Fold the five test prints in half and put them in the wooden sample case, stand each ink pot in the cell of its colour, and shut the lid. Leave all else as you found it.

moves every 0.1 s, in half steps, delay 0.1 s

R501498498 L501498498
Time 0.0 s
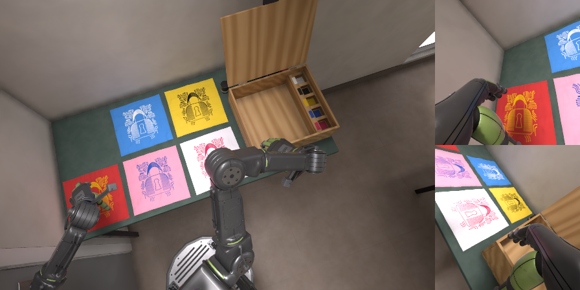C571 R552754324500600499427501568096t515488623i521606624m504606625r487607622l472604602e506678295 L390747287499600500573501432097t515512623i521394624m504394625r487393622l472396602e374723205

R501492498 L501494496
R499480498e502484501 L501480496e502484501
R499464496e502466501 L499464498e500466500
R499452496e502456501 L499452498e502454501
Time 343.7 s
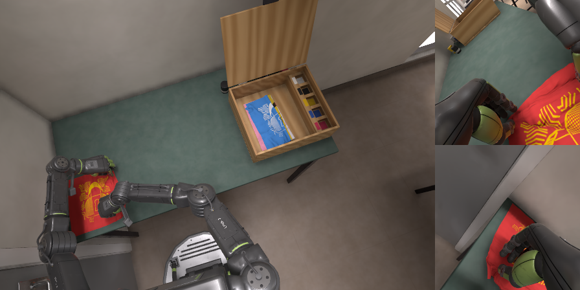C571 R393793280501600500406501467030t514524625i522570627m503567626r487569623l471569610e488731281 L377792319499600500406499467031t511476622i526430629m501431628r487431623l471431611e374729245

R500496500i499506499m501507499r500506499l501508499 L499496496t501506501i498495498m500493499r501495499l502492499
Rt500499500 Lt501501501i498497498m501495499r501495499
R501498498501500498500r500503500 L499494496500498500500t501499501i498499498m502497499
R501498498t501501500i500499500 Li498500498
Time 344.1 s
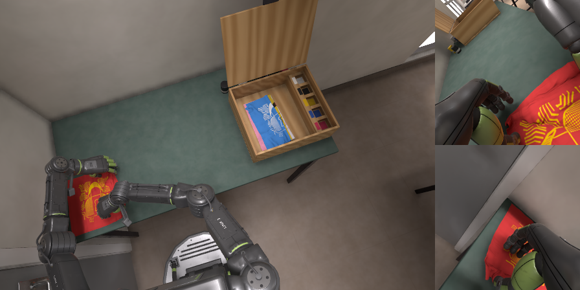C571 R393793280501600500406501467049t514514624i521579626m504578625r487577621l472580610e488731281 L376792319499600500406499467051t513487623i524421628m501422627r488423622l473420610e374729244

R501496498 L499496496t501499501
R501496498
R501496498 L499496496
R501496498 Lt502499500i499501499m501500499
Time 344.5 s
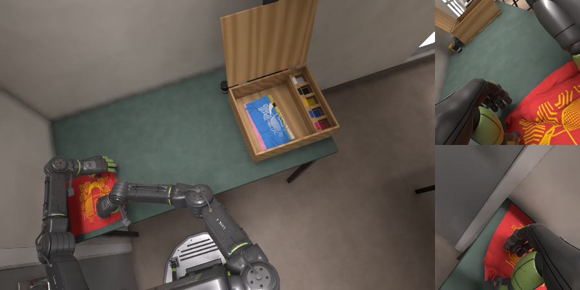C571 R392793280502600501406502467048t515515624i521578626m504579625r488579622l473581609e486731280 L376791318500600500406499466050t513485624i522421626m503421626r488421622l473419610e374729244

L500496494
R501496498 L500496494
R501496498 L499496496
hold
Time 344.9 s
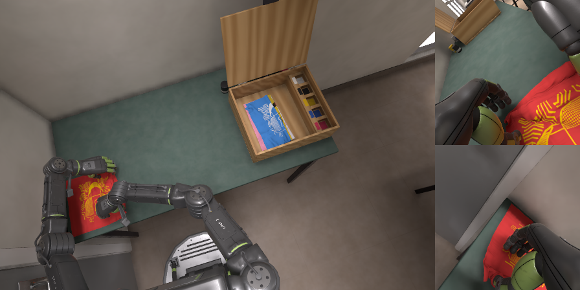C571 R392793280502600500406502467048t515515624i521578626m504579625r488579622l473581609e486730280 L375791318500600500406499466048t515484624i521422625m504422625r488421622l473419610e373729244

R502498499
hold
hold
R501498498 L502496494
R501500498 L501498490502500499500
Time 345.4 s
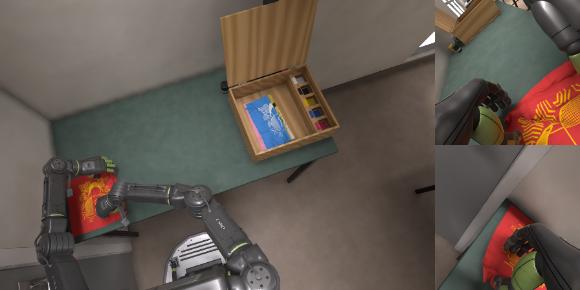C571 R391793280502600500406502467048t515515624i521578626m504579625r488579622l473581609e486730280 L375791318499600500406499466048t515484624i521422625m504422625r488421622l473419610e373729243

R498502499499500502500 L498502485
R498504501 L498504485501500498500
R498506499 L501506490
R500508500501500502500 L502508494501502498500
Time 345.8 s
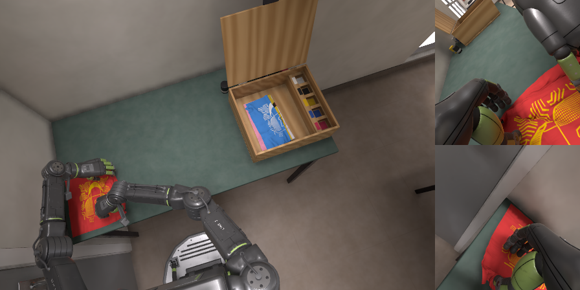C571 R391794280501600500406501467048t515515624i521578626m504579625r488579622l473581609e485731279 L374792316501600501406501466048t515484624i521422625m504422625r488421622l473419610e372730241

R502510501 L503510497
R504510501 L503510497
R503508497 L503508497
R501504496 L503504497
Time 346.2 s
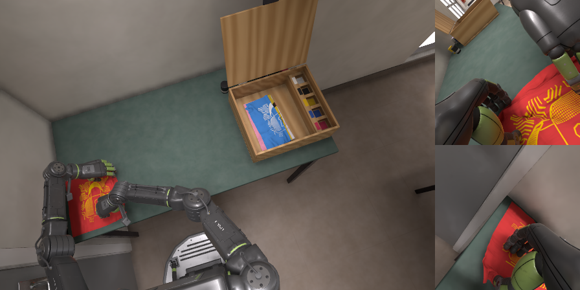C571 R390797280500600500406500467048t515515624i521578626m504579625r488579622l473581609e484732277 L374795315502600501406502467048t515484624i521422625m504422625r488421622l473419610e373731242

R503502497 L503500497
hold
hold
R502496499
hold
